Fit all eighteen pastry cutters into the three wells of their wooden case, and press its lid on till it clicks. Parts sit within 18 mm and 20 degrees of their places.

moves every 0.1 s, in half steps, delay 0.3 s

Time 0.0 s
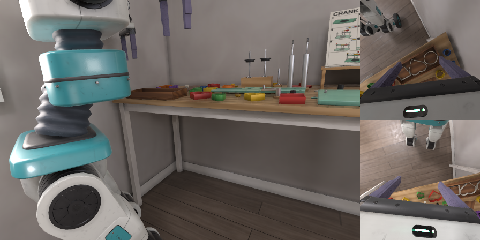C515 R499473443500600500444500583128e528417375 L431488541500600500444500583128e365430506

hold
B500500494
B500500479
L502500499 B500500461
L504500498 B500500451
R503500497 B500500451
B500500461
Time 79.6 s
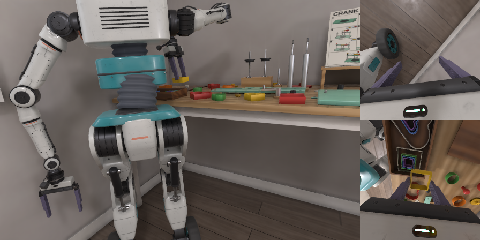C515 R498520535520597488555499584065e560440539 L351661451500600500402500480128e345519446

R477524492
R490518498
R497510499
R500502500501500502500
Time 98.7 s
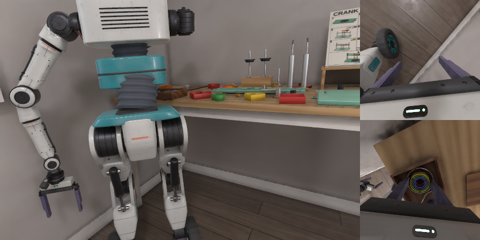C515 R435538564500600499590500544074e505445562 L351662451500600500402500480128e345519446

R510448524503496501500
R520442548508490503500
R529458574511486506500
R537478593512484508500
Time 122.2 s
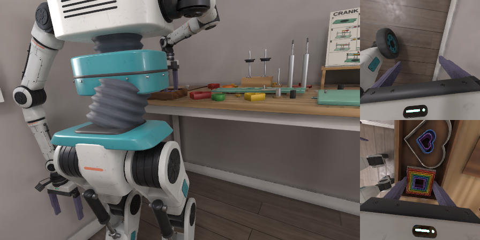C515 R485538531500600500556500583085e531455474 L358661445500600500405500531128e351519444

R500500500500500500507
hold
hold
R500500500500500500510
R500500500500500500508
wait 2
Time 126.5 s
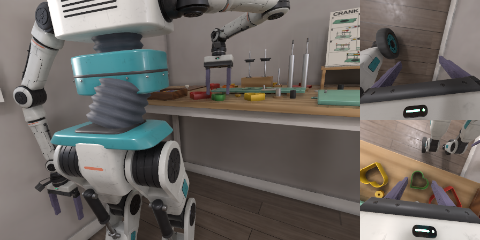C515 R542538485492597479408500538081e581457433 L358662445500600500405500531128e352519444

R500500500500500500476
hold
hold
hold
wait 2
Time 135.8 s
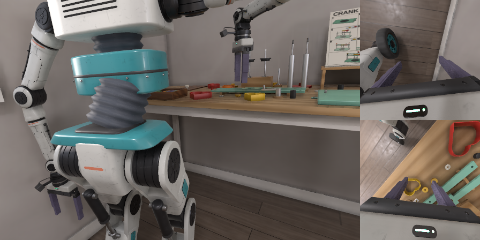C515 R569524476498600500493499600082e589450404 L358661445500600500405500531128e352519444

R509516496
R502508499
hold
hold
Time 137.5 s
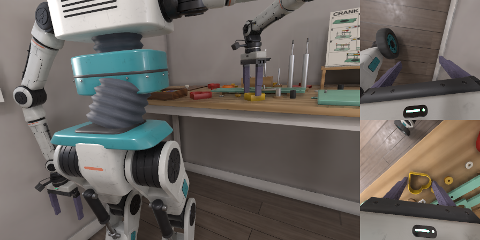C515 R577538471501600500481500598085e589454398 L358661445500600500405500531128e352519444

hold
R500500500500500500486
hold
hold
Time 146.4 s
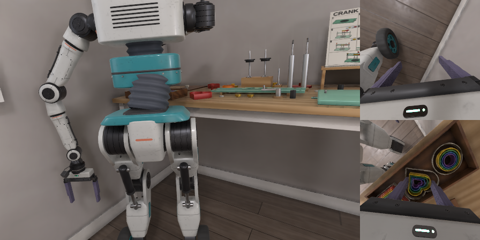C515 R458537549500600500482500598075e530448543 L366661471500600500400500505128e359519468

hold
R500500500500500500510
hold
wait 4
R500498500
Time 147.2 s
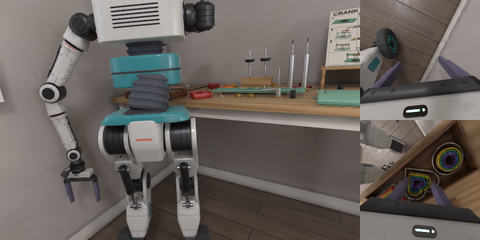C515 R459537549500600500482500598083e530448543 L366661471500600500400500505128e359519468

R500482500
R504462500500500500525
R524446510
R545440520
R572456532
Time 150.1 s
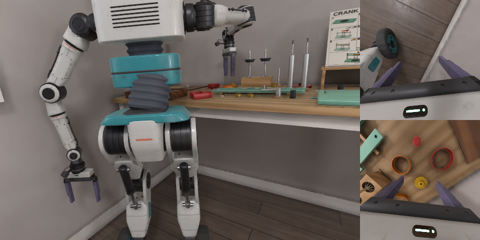C515 R583524591499600500485500599110e583450517 L366662471500600500400500505128e359519468

R593506454499502498500
R581514459
R564518466
R543522478
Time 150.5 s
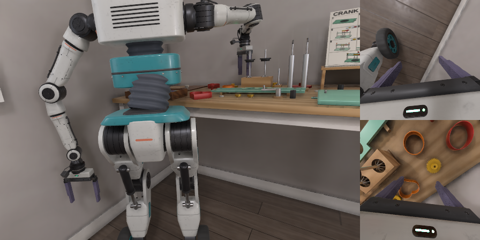C515 R605524583499600500486500599110e589450510 L366661471500600500400500505128e359519468

R523524488
R509518496
R503508501
hold
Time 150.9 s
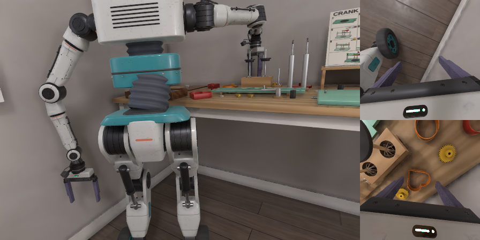C515 R618528577500600500486500599110e592453507 L366661471500600500400500505128e359519468

R500502500
hold
hold
R497510499
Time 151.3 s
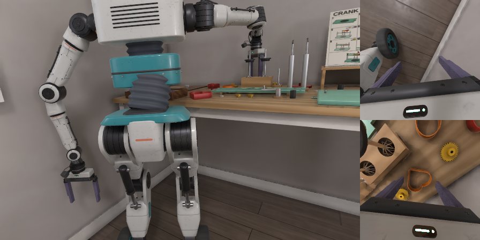C515 R618530576500600500486500599110e592454507 L366661471500600500400500505128e359519468

R497520499
R499526498
R500528500
R500528500
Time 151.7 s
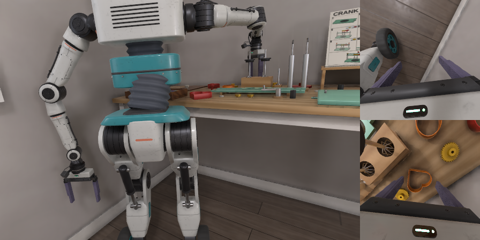C515 R618532576500600500486500599110e592454507 L366661471500600500400500505128e359519468

R500524500
R500518500
R498512501
R498506501
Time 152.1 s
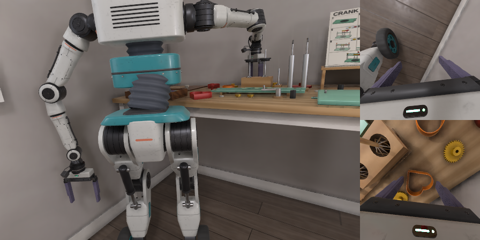C515 R618538576500600500486500599110e591457507 L366661471500600500400500505128e359519468

hold
hold
R500500500500502500477
hold
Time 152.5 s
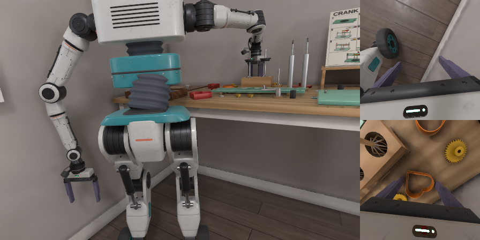C515 R618540576500600500486500599110e591458507 L366661471500600500400500505128e359519468

hold
R501502502
hold
R500502500
hold
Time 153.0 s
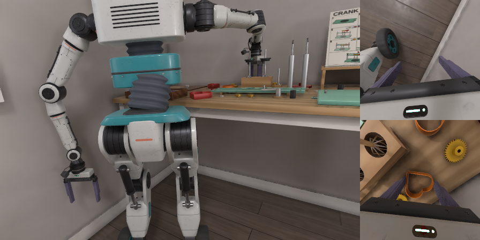C515 R618540576500600500487500599092e591458507 L366661471500600500400500505128e359519468

R500502500500500500496
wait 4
R502482499
R500460500
R488436503
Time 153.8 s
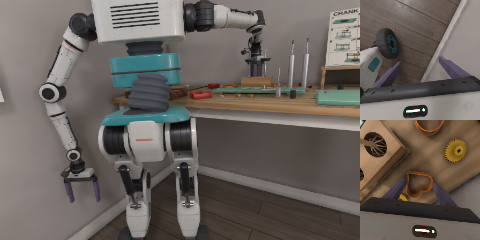C515 R618540576500600500487500599089e591458508 L366662471500600500400500505128e359519468

R472424505500498500500
R444430511
R419448515e501470491
R404470519
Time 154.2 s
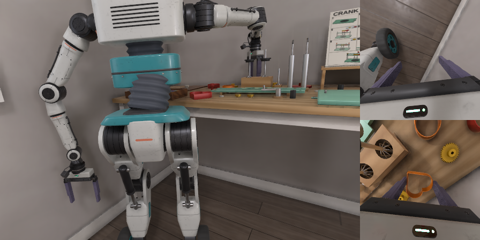C515 R616530577500600500487500599089e592455506 L366661471500600500400500505128e359519468

R397488518
R393498513501498502500
R392498507
R393498500
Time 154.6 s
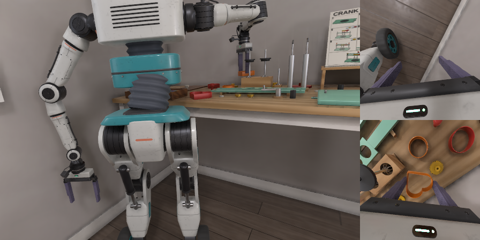C515 R601520580501600500486500599089e592449505 L366661471500600500400500505128e359519468

R394500495498498501500e488488514
R393500489e487488516
R393500484501498502500e487488516
R396502479e487492516
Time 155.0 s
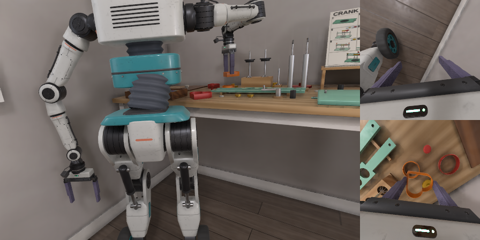C515 R575520581501600501485499599089e591448507 L366661471500600500400500505128e359519468

R396500475
R395498473499498503500
R397500472
R399500471498498501500
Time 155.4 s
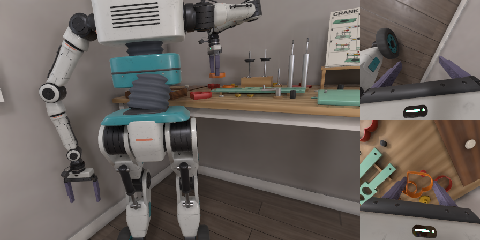C515 R551520577501600501484499599089e588445511 L366661471500600500400500505128e359519468

R398500469e462486538
R396500470e459482537
R398500469501498502500
R398500469
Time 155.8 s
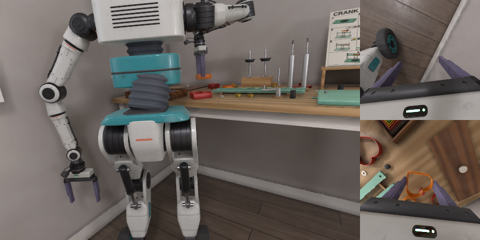C515 R531520571501600501483500599089e583444517 L366661471500600500400500505128e359519468

R398500469
R397500472
R396500470498498501500
R398500469
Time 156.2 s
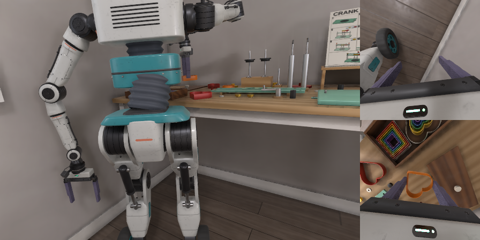C515 R506520564500600501482499598089e572441526 L366661471500600500400500505128e359519468

R399500471501498502500e420490532
R399502471
R401506472
R416514475
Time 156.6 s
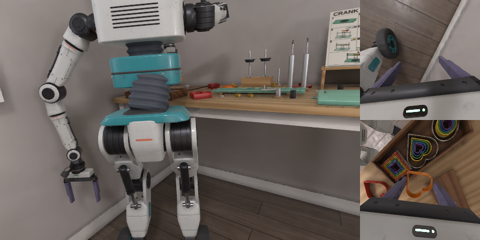C515 R483520557501600500481500598089e556440535 L366661471500600500400500505128e359519468

R433520481501498502500
R456522488
R475524493
R490518498
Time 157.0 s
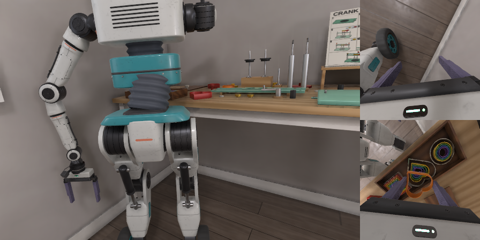C515 R463522551501600500481500598089e537440540 L366662471500600500400500505128e359519468

R498508501
hold
hold
hold
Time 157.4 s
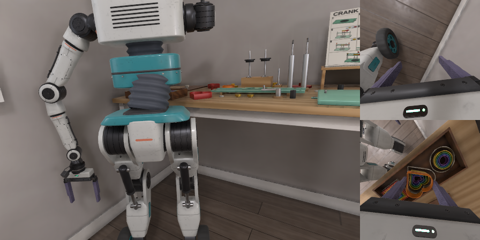C515 R458526550500600501480499598089e531442542 L366661471500600500400500505128e359519468

R500514500500502500500
R501528502497504499500
R499526503497504499500
R498518501500502500500
R500516500
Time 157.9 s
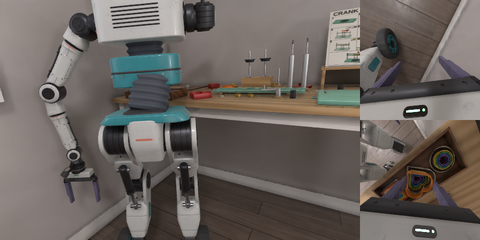C515 R458527550500600501481499598089e531443542 L366661471500600500400500505128e359519468

R502520499
R500520500
R500520500
R500516500
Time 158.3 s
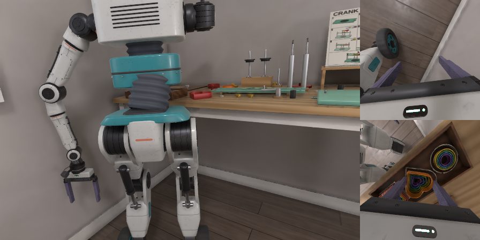C515 R458532550500600500483500598089e530446542 L366661471500600500400500505128e359519468

R500512500
R500506500
hold
hold
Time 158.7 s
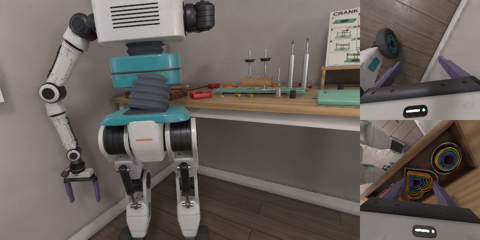C515 R458537550500600500483500598089e530448543 L366661471500600500400500505128e359519468

R500502500500500500511
hold
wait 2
R500488500
R500470500
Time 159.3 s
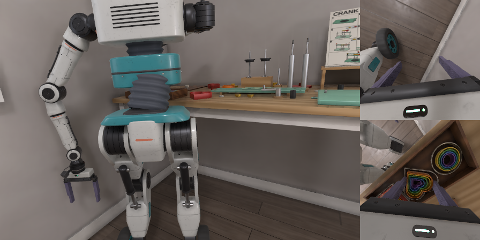C515 R458537550500600500483500598097e530449543 L366661471500600500400500505128e359519468

R512454493499490503525
R531442480499472507500
R554448464497454512500e588476482
R577468450493442514500e610490473
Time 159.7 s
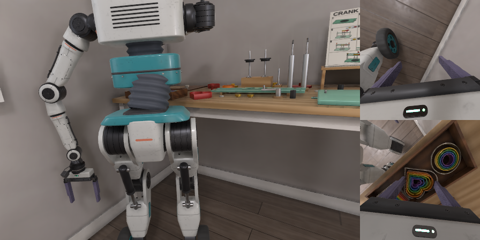C515 R458535550500600500483500598100e530447543 L366661471500600500400500505128e359519468

R588488441491436515500
R591496438488434514500
R593500437485434511500
R595502436484434509500
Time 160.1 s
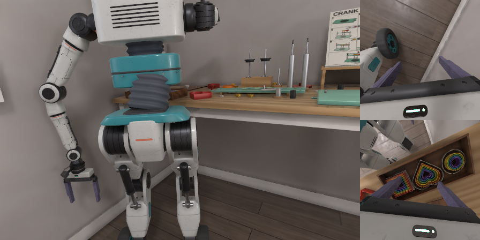C515 R470524543493600496453500588125e548443539 L366662471500600500400500505128e359519468

R596500435483434507500
R597500437483434505500e566512446
R598500439482436503500
R598502439481436501500
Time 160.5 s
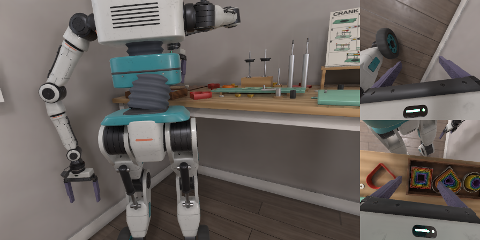C515 R490524529488598483416499554125e571448528 L366662471500600500400500505128e359519468

R593506443482440499500
R581510450484448498500
R561516464488460497500
R538522477492474497500e501506497
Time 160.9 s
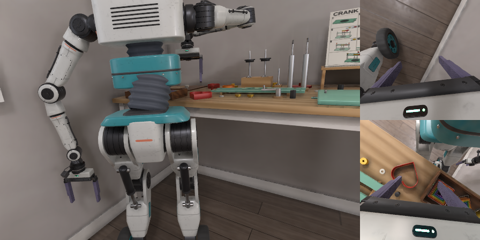C515 R511524516496594467400499508125e585451516 L366661471500600500400500505128e358519468

R519520490495486498500 Le507500501
R507514497
R502506499
hold
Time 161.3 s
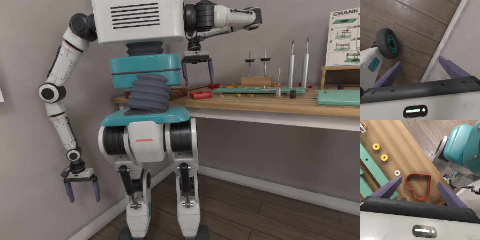C515 R525527508509591460403499478125e589454511 L365661471500600500400500505128e359519468

hold
R501510502501500497500
R501520502
R501526502
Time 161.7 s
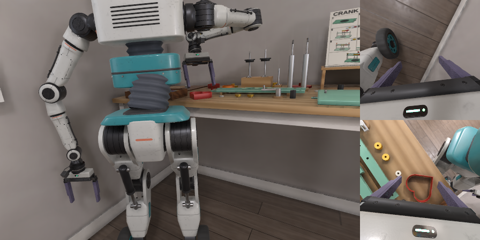C515 R526529507510591459403499476125e589455511 L365661471500600500400500505128e359519468

R500528500
R500528500
R500526500
R498520501
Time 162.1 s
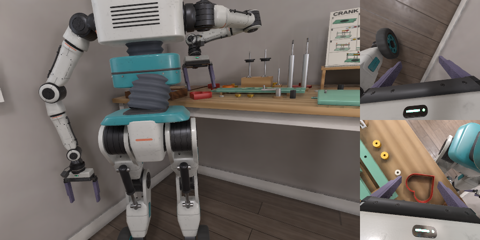C515 R526532508511591459403501476125e588456512 L366661471500600500400500505128e359519468

R498512501
R500506500
hold
hold
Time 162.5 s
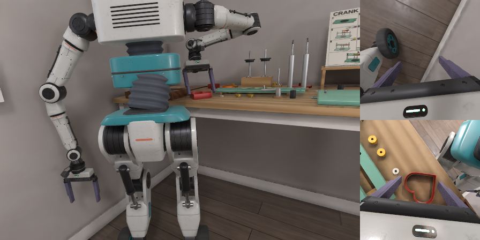C515 R526538508511591459403501475125e588459513 L366661471500600500400500505128e359519468

R500500500500500500477
hold
hold
hold
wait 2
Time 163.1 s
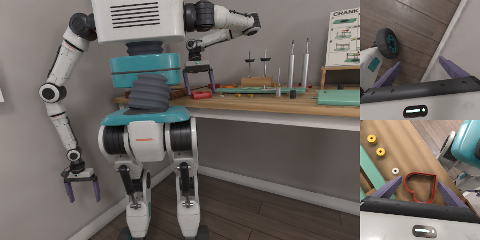C515 R526539508511591459403501476125e588460513 L366661471500600500400500505128e359519468

hold
hold
R500482500e501482502
R498458501e500474500
R486436508
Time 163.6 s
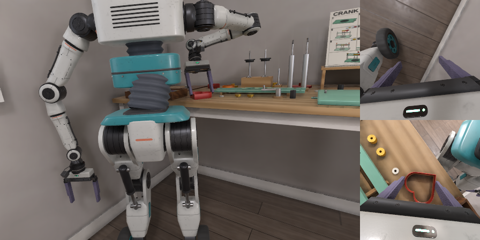C515 R526539508511591459403501476104e588460513 L366661471500600500400500505128e359519468

R471424519
R447432533
R426450546500502500500
R412472554e421480570
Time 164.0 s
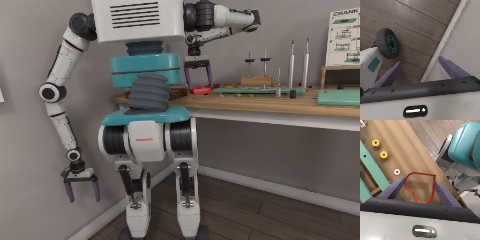C515 R524530508511591459403501476104e587455513 L366661471500600500400500505128e359519468

R407488557498502501500e413484567
R407496557e410496560 Le503500501
R407498557501504502500
R405502558
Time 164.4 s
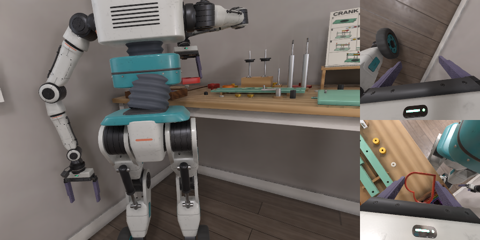C515 R510519518511591460403501476104e574449526 L366661471500600500400500505128e359519468

R406504559
R408504559501502502500
R410508555
R423514548503502501500
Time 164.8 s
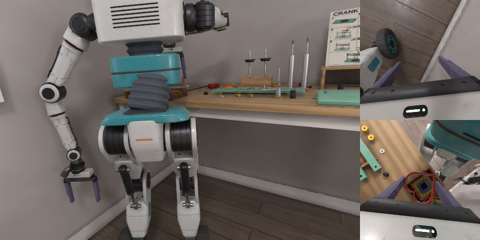C515 R489518530510590458402501478104e554449538 L365661471500600500400500505128e359519468

R437520540503502501500e433510507
R460526528e458510503
R479528518e477510501 Le500500500
R493520509
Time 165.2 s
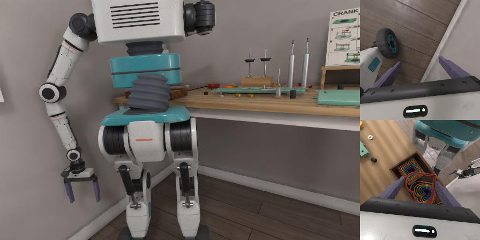C515 R471519541509590458402500479104e533452543 L366661471500600500400500505128e359519468

R499510503
hold
hold
hold
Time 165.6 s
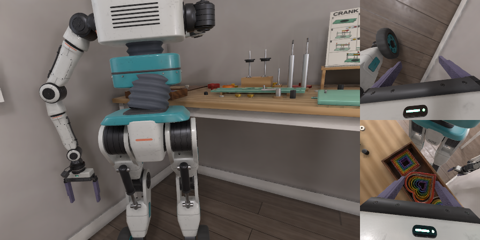C515 R464524546509590458402500480104e525454543 L366662471500600500400500505128e359519468

hold
R501514502502504499500
R500528504
R501528502
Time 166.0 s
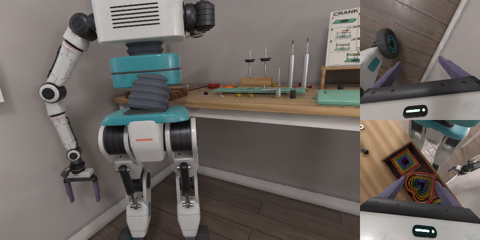C515 R464525546509591459402500480104e526454543 L366661471500600500400500505128e359519468

R500520500500502500500
R500516500
R500518500
R500520500
